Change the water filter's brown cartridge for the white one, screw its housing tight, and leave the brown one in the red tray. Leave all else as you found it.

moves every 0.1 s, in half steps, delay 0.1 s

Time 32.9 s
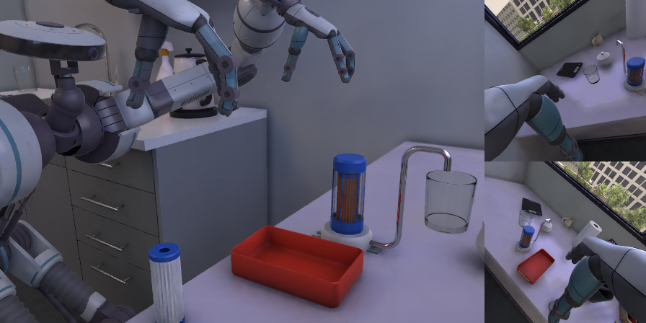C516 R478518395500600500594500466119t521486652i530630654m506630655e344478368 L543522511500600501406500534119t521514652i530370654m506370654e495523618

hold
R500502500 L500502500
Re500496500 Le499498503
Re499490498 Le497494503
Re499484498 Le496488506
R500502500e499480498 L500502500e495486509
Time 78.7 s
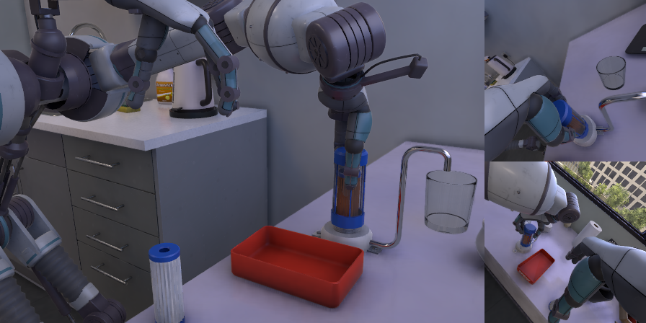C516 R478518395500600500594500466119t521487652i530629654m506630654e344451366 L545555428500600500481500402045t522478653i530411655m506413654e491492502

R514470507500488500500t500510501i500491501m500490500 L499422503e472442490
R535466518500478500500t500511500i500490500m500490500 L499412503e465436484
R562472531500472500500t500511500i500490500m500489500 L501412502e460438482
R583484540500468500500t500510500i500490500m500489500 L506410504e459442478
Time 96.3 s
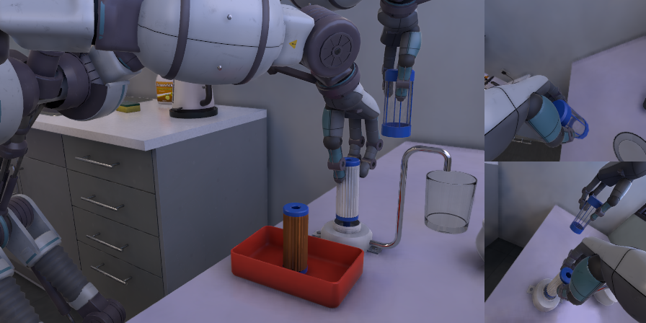C516 R545555429501600503573497568028t522533653i532583655m506580653e423490368 L579526470500600500481500402045t521477653i530411655m506413655e494475523

R503544497
R503544497
R503544497
R503544497
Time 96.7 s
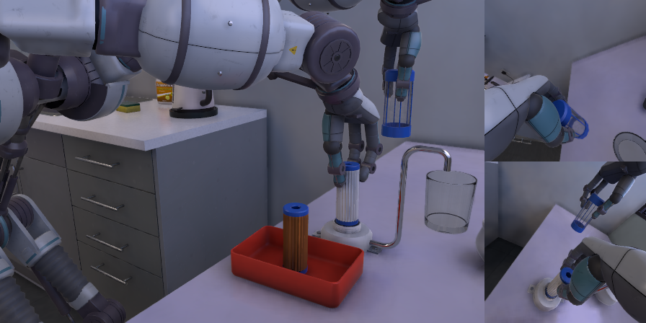C516 R545557429501600503573497568028t521533652i532583655m506580653e424491368 L579526470500600500481500402045t521477653i530411655m506413655e494475523

R501544497
R501544497
R503544497
R503544497
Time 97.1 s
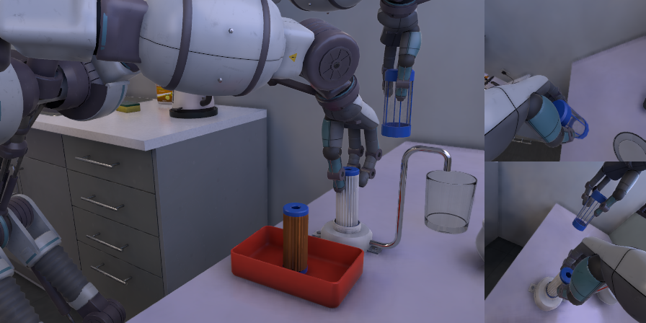C516 R545560429501600503573497568028t521533652i532583655m506580653e424492368 L579526470500600500481500402045t521477653i530411655m506413655e494475523

R503546497
R501550497
R506504498
R504504498
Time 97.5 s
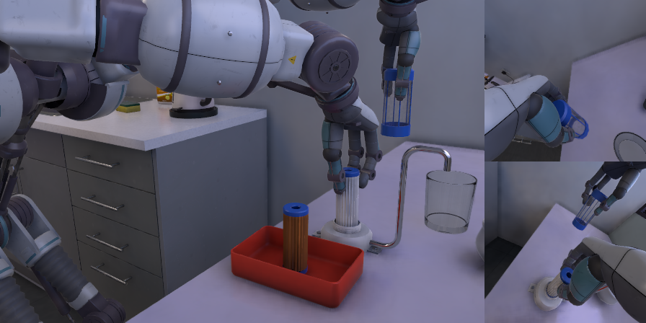C516 R545560429502600503573497568028t521533652i532582654m506579653e424492368 L579526470500600500481500402045t521477653i530411655m506413655e494475523

hold
R499506498
hold
hold
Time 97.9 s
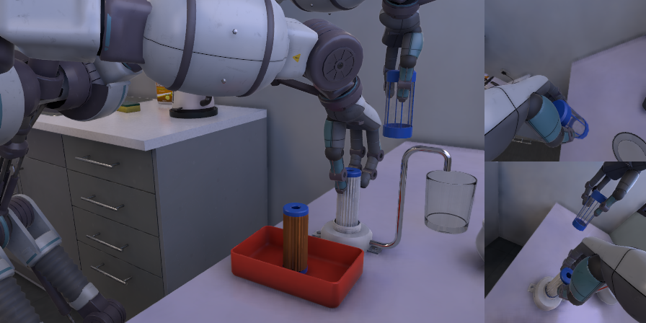C516 R546560429501600503573498568028t521532652i532582655m506580654e424492368 L580526470500600500481500402045t521477653i530411655m506413655e494475523

R499512498t503522494i498485496m500494498
R497518499500498500500t500504500i500497500m500499500
Rt500499500i500501500m500501500
R499518498
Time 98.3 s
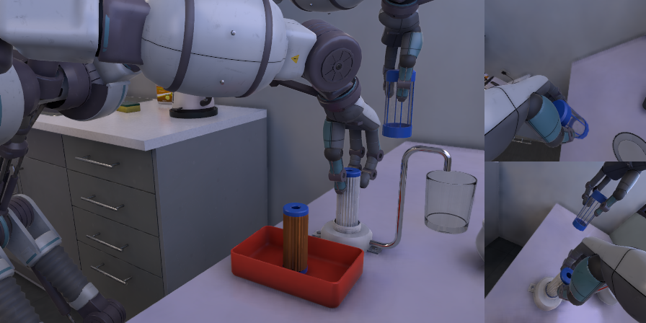C516 R546560429501600503572497569030t520531653i532583655m506580654e424492368 L580526470500600500481500402045t521477653i530411655m506413655e494475523

Rt501500500i500501500m500501500
Rt501500500m500501500
Rt500497500i500504500m500504500
R498496501t500493500i499508499m500509500 L498496501
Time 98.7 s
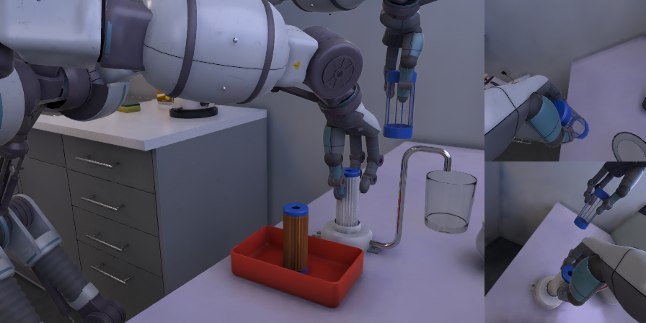C516 R546562428501600503572498569034t521530653i532585655m506582654e424493367 L580526470500600500481500402045t521477653i530411655m506413655e494475523

R500480500t501490500i499511499m500511500 L496484495
R500460500t501491500i499509500m500511501 L490472487
R493432499t501495500i499504500 L474462467
R481416497 L456458451
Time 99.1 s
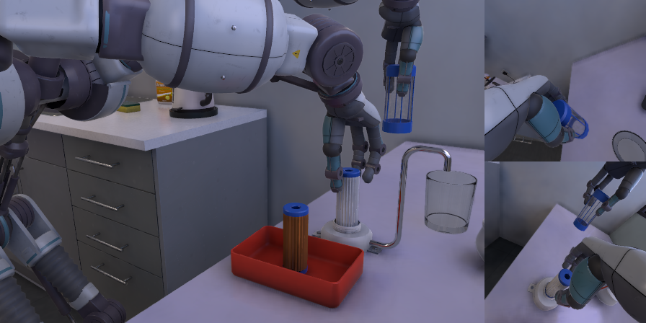C516 R545555428501600503572498569057t521519653i530597654m506596655e423490368 L578522467500600500481500402045t521477653i530411655m506413655e492473520

R449418493 L441462434e472480457
R419432486 L432474422e464476448
R397448481498500501500 L427490415e461480442
R390458480 L429502415e461488442
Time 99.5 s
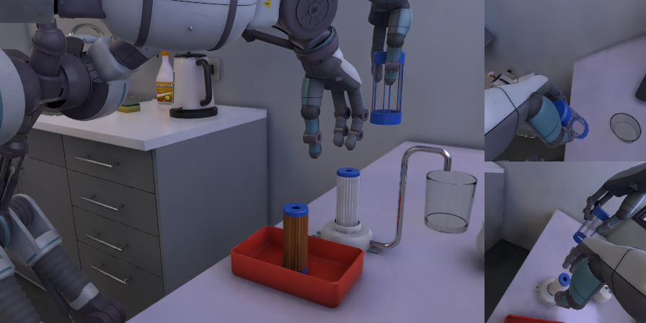C516 R531540426501600502572498569058t522519653i530597654m506597655e409482362 L564516452500600500481500402045t521477653i530411655m506413655e485469511

R388468481 L433514419e465496445
R388474481t500499501i500502501m500502500 L434526423e471504449
R387482481499500503500t500495501i500505501m500505500 L437540426
R384490480t500492500i500508500m500508500 L443552435
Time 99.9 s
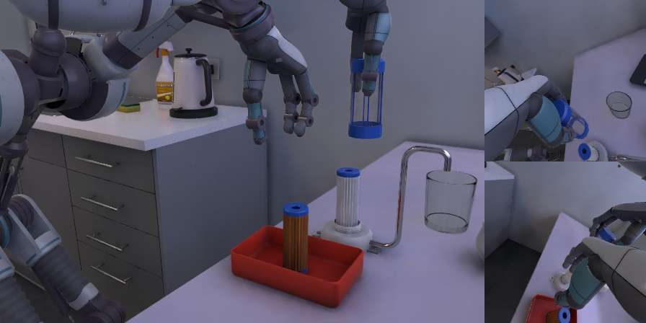C516 R511534422502600501572498569060t522518653i530598655m506598655e393480355 L552520437500600501481501402045t521477653i530411655m505413655e480468502

R384500480t500490500i500510500m500510500 L462566455e511536485
R387510481t500491500i500509500m500509500 L483574479e528544506
R398524483500500504500 L496580495e537548517
R414536485 L501576502e538550519
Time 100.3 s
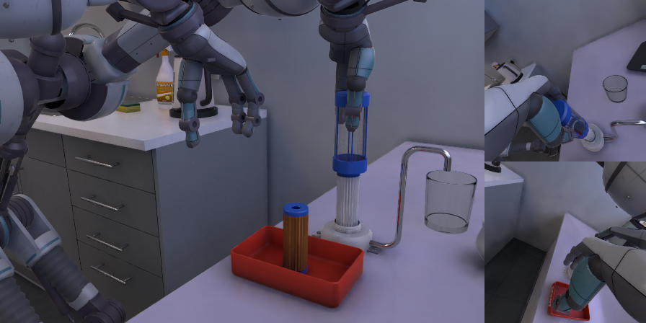C516 R487535418502600501573498569082t521507654i530610655m506609655e371485348 L545533429501600501481501402045t521477653i530411655m505413655e481475498

R442540491 L501574502e535552518
R468538496499500503500 L500574500499500503500t505463490m501512497e530552516
R488524498 L500566500e526548511
L501556502e523544508
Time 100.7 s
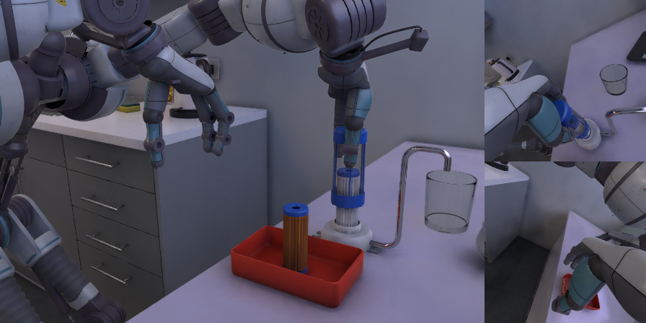C516 R476542416500600500573500569085t521505654i530611655m506610655e359492345 L545549429500600500481500402045t521477653i530411655m506413655e488485502

L501540502
L500526500
L497518499
L497514499
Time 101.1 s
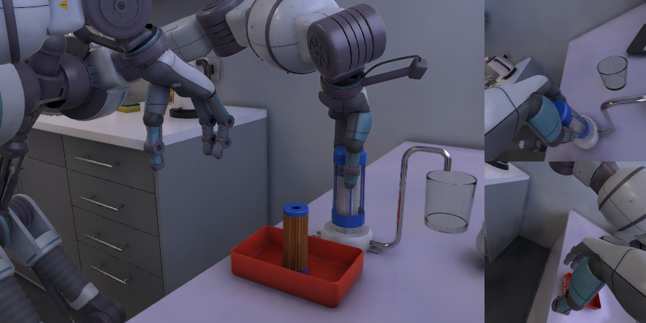C516 R476543416500600500573500569085t521505654i530611655m506611655e359492345 L545557429499600500481500402045t522478653i530412655m506414655e492493503

R500502500 L501512502e506512504
hold
hold
hold
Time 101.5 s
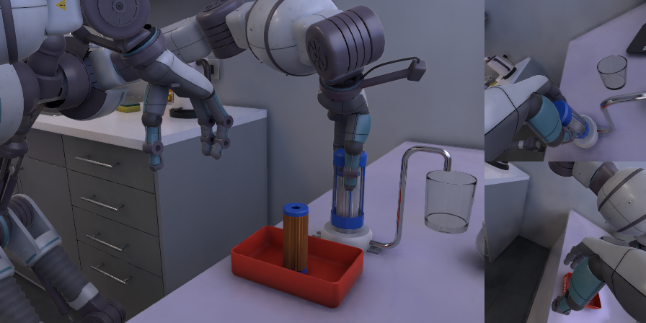C516 R476543416500600500573500569085t521505654i530611655m506611655e359492345 L545557429500600500481500402045t523478653i530412655m506414655e492494503

hold
hold
R504500500
Lt502461489m501510497
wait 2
L501510502500522500500e515506526
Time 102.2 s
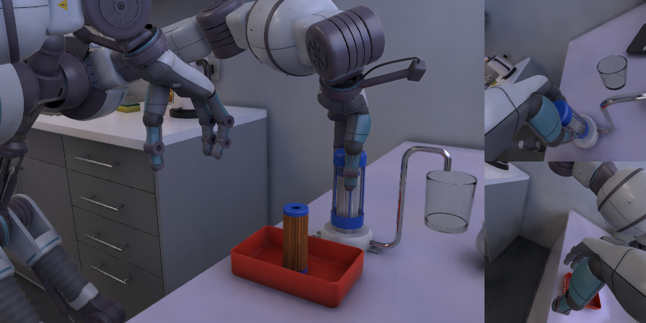C516 R476543416500600500573500569085t521505654i530611655m506611655e359492345 L545557429500600500481500402045t522478653i530412655m506414655e492494503

L503508501500550500500e522490549
L503506501498580501500e526464574
L502508499498598501500
L502508499498610501500
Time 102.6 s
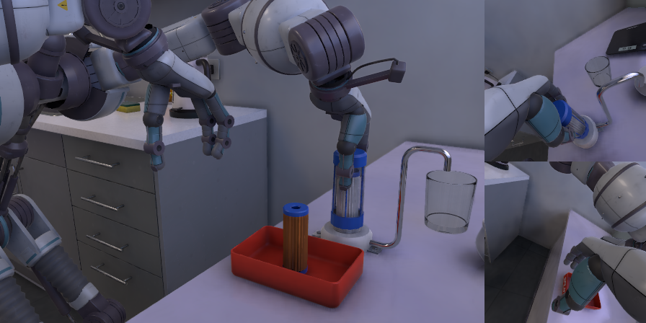C516 R476543416500600500573500569085t521505654i530611655m506611655e359492345 L546557429500600501452500412045t521478653i530412655m506414655e495490511

L502506499498612501500
L501506497498612501500e531492619
L501506497498612501500e527500619
L499506498498612501500
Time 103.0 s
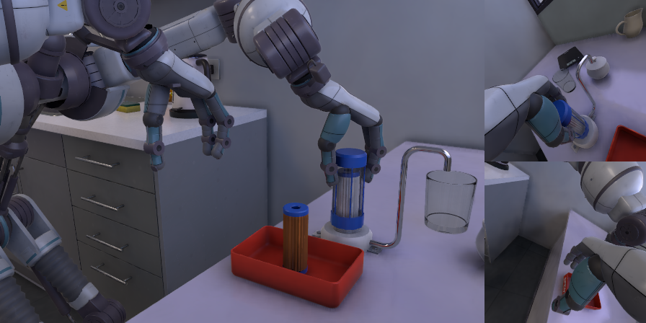C516 R476543416500600500573500569085t521505654i530611655m506611655e359492345 L546557429500600501404500472045t521478653i530412655m506414655e501485533

L499506498496610502500e524528611
L499506498496602502500
L497504499496594502500
L499504498498584501500e515548552
